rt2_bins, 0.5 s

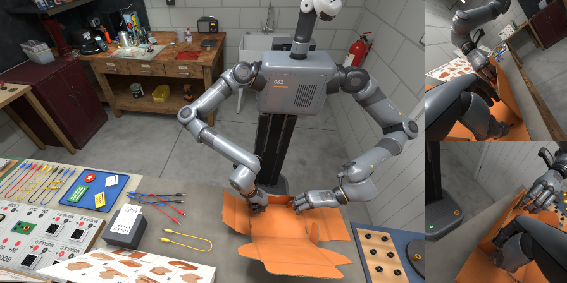R 487 -133 42, 5 -23 -97, -19 95 -24, 0, tips 16 40 123, 24 53 123, 6 54 122, -13 53 119. L 468 71 46, 5 -32 -95, -17 93 -33, 42, tips 17 -18 124, 26 -76 124, 6 -76 125, -15 -76 121. Base. Camera 920 -190 831, -70 -15 -70, -16 99 -4

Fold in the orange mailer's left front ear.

0 128 128 128 128 128 128 254 128 128 128 128 128 128 128 128 128 128 128 128 131 131 168 125 127 133 143 128 128 128 128 128 128 128 128 128 128 128 128 128 128 128
